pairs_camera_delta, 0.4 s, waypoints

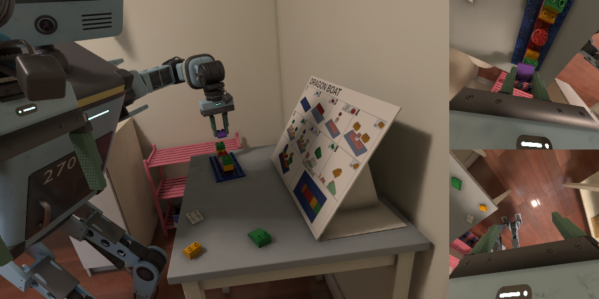R -178 62 286, 15 91 39, -31 41 -85, 110. L -13 -63 972, 14 91 39, -95 24 -21, 31. Base. Camera 423, -15 -91 -39

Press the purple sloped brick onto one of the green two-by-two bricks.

R: position x=+0 y=+0 z=+0 | L: position x=-10 y=+10 z=+0 rotation rx=+0.7 ry=+5.6 rz=+2.6 grip=-14 | base forward=+0 left=+0 turn_left=+0.0
